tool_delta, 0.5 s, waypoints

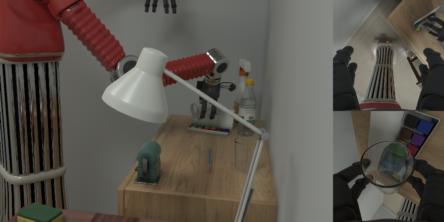R 164 393 1553, -6 85 53, -1 53 -85, 66, tips 18 -42 146, 18 40 147, -18 40 146, -18 -41 146. L -25 29 1741, 0 100 0, 57 0 -82, 126, tips 18 74 147, 18 -74 147, -18 -74 147, -18 74 147. Camera 487, 1 25 97, 100 -2 0

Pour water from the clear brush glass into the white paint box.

R500499498501499501485t500518497i500466491m500467492r500534492 L499500500500500500500
